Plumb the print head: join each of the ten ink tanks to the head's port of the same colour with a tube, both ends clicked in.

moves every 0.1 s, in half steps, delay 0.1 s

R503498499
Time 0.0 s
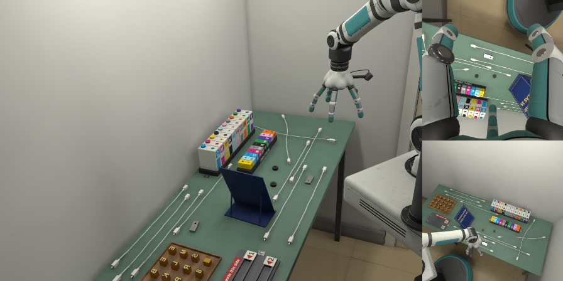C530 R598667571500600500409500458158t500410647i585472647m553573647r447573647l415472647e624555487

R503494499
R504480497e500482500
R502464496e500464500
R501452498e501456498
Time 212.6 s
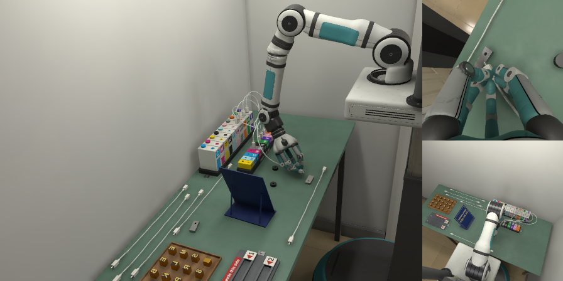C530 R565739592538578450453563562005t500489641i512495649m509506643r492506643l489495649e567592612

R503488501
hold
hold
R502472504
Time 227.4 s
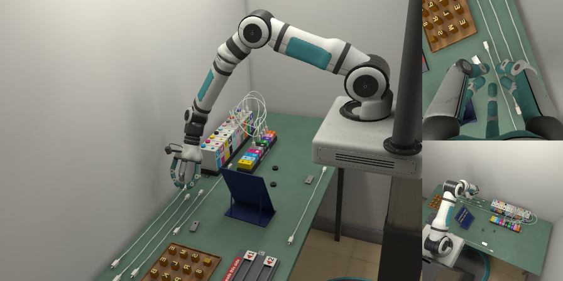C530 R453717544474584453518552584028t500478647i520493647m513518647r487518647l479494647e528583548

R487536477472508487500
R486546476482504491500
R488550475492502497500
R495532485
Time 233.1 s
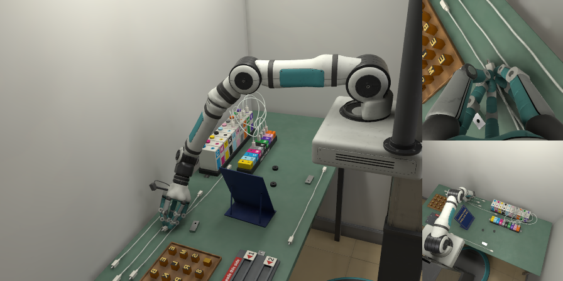C530 R436747526466578447543563565004t500491643i514497649m509507644r493506646l491496652e518617541

Rt500490503i502498497m502508502r497509500l494500495
Rt500487504i507496498m504511503r494513501l488498495
Rt500487504i508496499m504512504r494514502l486497494
Rt500494502m504510503r494513503l490497498
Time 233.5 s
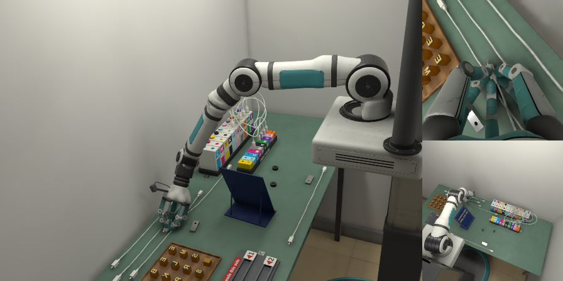C530 R436748526466577447542563565015t500482645i516496646m511511644r491509644l487495648e518618541

Rt500499500i503499500m504510503r494513503l495499500
Rm504510503r494513503l499500501
R507496506m504510504r494513505
R513484514m504510504r494513505
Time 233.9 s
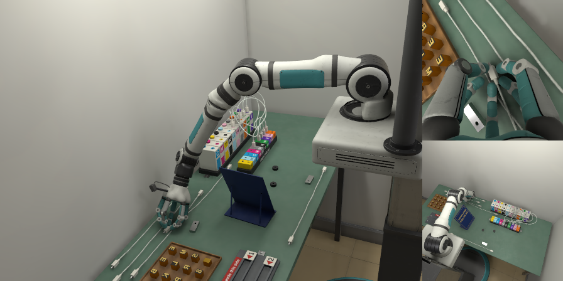C530 R436747526466577447542563565025t500477647i522493646m512515645r488514643l478493646e518618541

R521466525m503509503r495511505
R531446541m501502501r497508503
R535432550t500501500i499500500m498495499r502496500l501500500
R536430552t500502499i497501499m497493497r504493497l503501499
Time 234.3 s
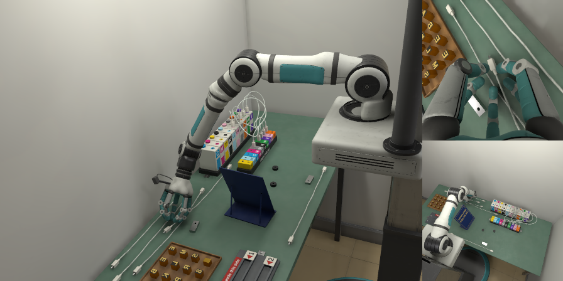C530 R440740531465578447542563565040t500477647i522493646m516525648r482527649l478493646e519609545

R528448540500500500500t500507497i491503496m493488494r507487494l509503496
R515476517t500500501i500500501m499497499r502495498l500500501
Rt500501500i498501499m498497499r502496499l502500499
Rt500496501i504499502m502503502r499501502l496498502
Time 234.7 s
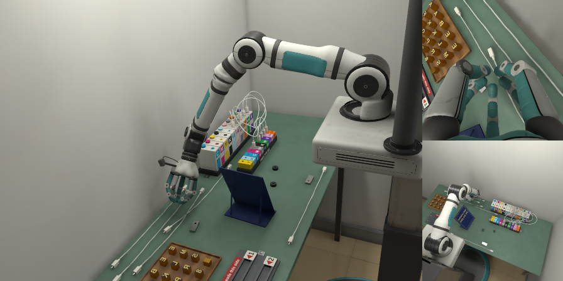C530 R445730539465577447542563565024t500481645i517494644m511516645r487518645l483495644e523599549

Rl497499501
R497506493498504501500
R485524474498510501500
R478538459500514500500
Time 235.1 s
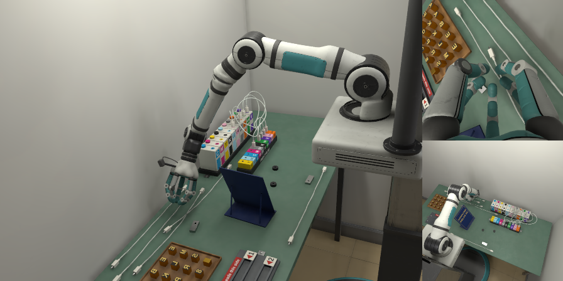C530 R445730539465577447543564564028t500478646i520494646m512518646r487518647l480493646e523599549

R476542458503514501500
R476540458501514502500
R476538458498516501500
R485542467500512500500
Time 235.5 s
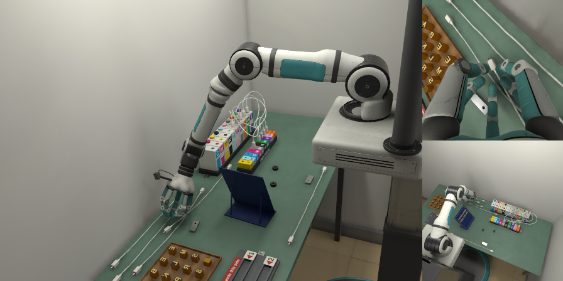C530 R439740529459577451550563559028t500478646i521494646m513518646r487518647l479493646e519606543

R491544482
R497540495
R502534499
R501532497r501508503
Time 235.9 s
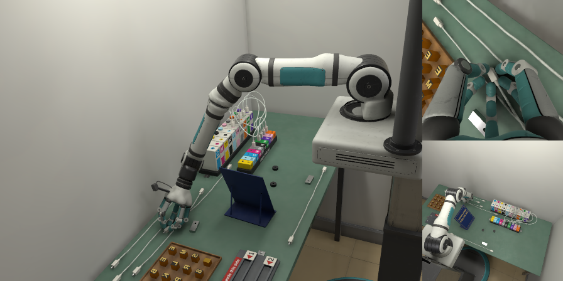C530 R436748525457577454553563557022t500478646i521494646m511513643r486511644l479493646e517614539

R499528494m503511505r498511505
R498528492t500502500i497501500m501508505r503510505l503501500
Rt500504500i496501500m500507505r504508505l504501500
Ri495501500m500507505l505502500
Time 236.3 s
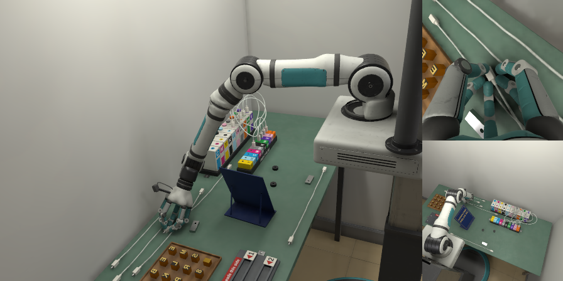C530 R436749526457578455553563557017t500478646i520494646m510507641r486506641l479493647e517616539

Rt500504500i495501500m499507505r504509505l505502499
Rt500499500i495502500m503511505r501513505l505503499
Ri494502499l506504499
Ri494503499
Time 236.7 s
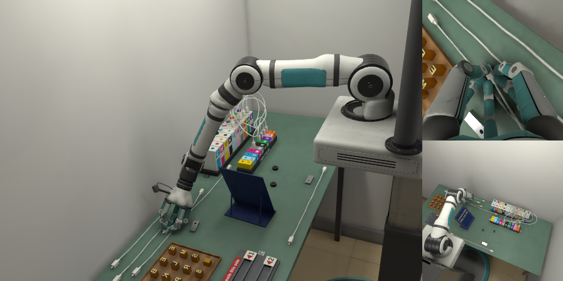C530 R436749526457578454553563557012t500481647i516494647m509504642r488503641l482492647e517616539

Ri493503499l506504499
Ri493503499l507504499
Ri492504498l507504499
Ri490505500m502510505l508504498
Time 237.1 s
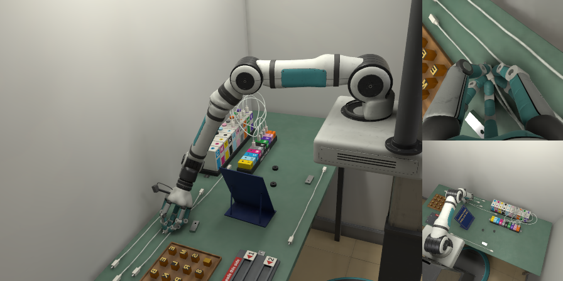C530 R436749526457578454553563557013t500479646i513494649m509506642r488505641l484493648e517616539

Rt500503499i491505496m500506503r502508504l507504496
Rt500508496i485507489m496500499r507502500l514507490
Rt500513494i479510482m492494495r511496496l522509485
R501524493498500501500t500512494i477511482m491494494r512496495l523510484
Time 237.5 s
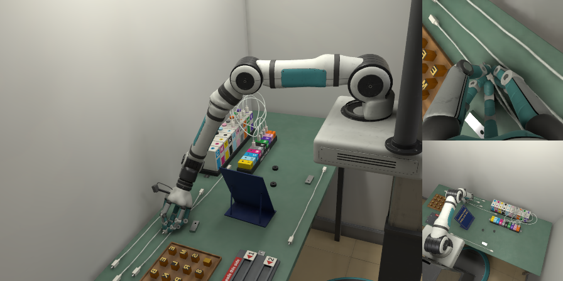C530 R436749526457578454553563557011t500482645i510494650m508505641r488504641l486493648e517616539

Ri477511483m492495495l522511485
R502516495
R502504495t500509495
R502482495
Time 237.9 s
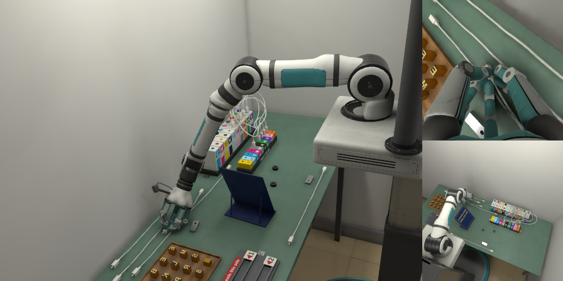C530 R436749525457577454553563557007t500486644i510494649m508505641r489504641l487493648e517616539

R502456495
R502436499
R505430502
R505448502
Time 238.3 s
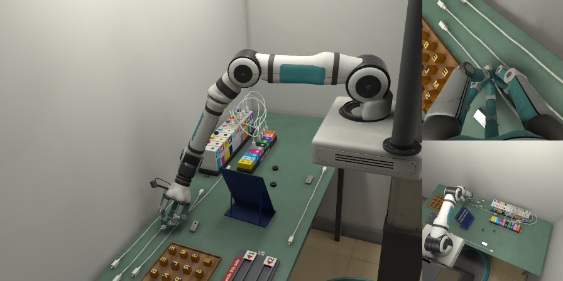C530 R435741524457577454553563557006t500490641i511496649m508507642r490507642l487495647e518608539

R503476501
hold
hold
hold
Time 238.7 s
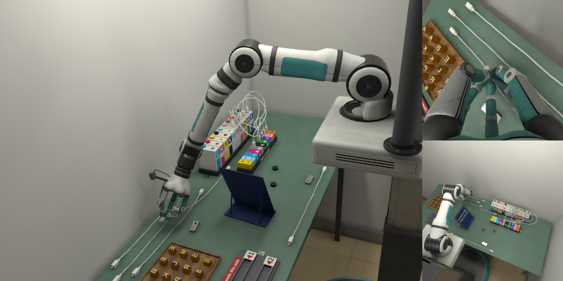C530 R436735525457577454553564556005t500490641i511496649m508507642r490507642l487495647e519602539

R503468501
R504434500504498503500
R506410504512492506500
R509402505519486507500
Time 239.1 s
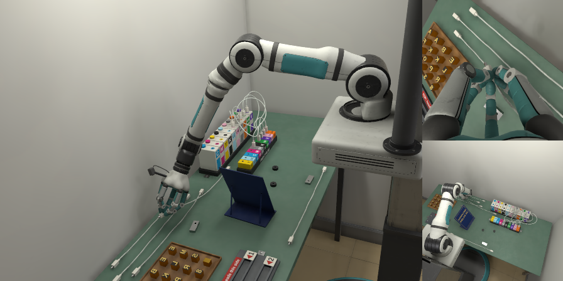C530 R435728525456577454552563557005t500490641i511496649m508507642r490507642l487496647e520595538

R516398510521484508500
R524398517521486508500
R531400523522486509500
R535402528522486509500
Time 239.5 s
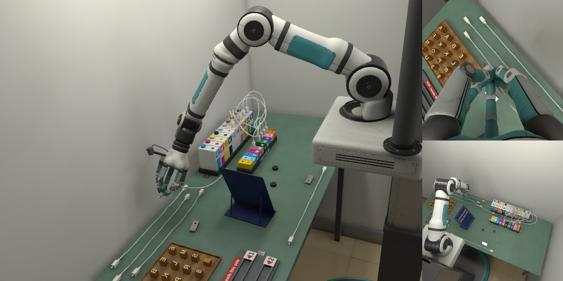C530 R438709527456581461543557570005t500491641i511496649m508507642r490507642l487496647e528575535

R539406530524488509500
R541408531527488509500
R544408532527488509500
R543410535527488509500
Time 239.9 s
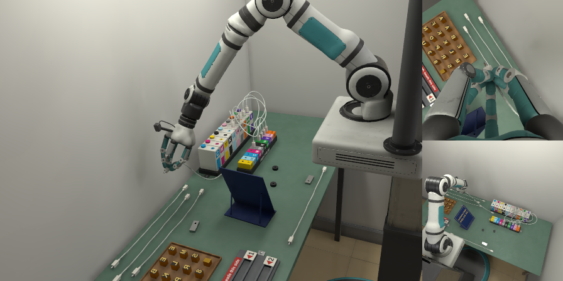C530 R446685534452584473530544585005t500491641i511496649m508507642r490507642l487496647e542556533

R543412539528488511500
R545414543530488512500
R545416547530490512500
R543420548530490512500
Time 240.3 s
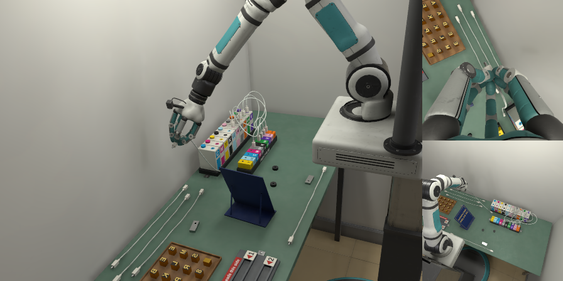C530 R456665543447584487518526595005t500491641i511496649m508507642r490507642l487496647e560542529

R543422553532492511500
R544424555532496511500
R543424557530498512500
R544426561528500513500
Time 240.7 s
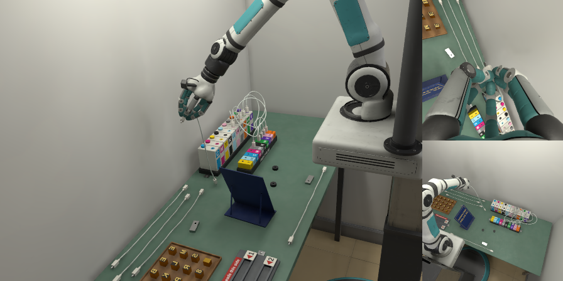C530 R464648554439579503511504599005t500491641i511496649m508507642r490507642l487496647e578534525

R544430563526506512500
R544430563524510513500
R542432564522512514500
R543434562523514516500
